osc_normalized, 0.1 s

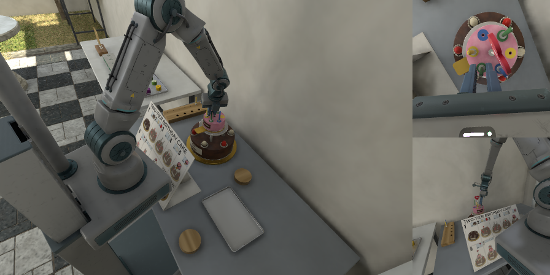R 539 19 257, 18 23 -96, 80 -60 0, 15. Base. Camera -86 -489 882, 54 46 -70, 69 -72 6

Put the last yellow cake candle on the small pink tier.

[-0.003, -0.002, 0.017, 0.000, 0.000, 0.000, 0.73, 0.000, 0.000, 0.000]
